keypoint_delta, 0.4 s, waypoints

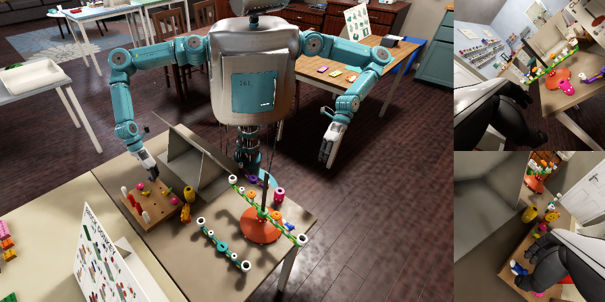R -365 804 760, -12 98 13, 68 18 -71, 35, tips 15 22 124, 21 72 125, 4 71 126. L 371 702 739, -13 97 -22, 50 26 83, 59, tips 15 -10 124, 21 -83 125, 4 -84 125. Base. Camera 1628, -2 67 74, 100 3 0

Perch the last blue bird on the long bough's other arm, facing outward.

R499534501511502489491497510t500507500i500492500m500490500 L500500500497499496502501504t500501500i500499500m500500500 B500500500
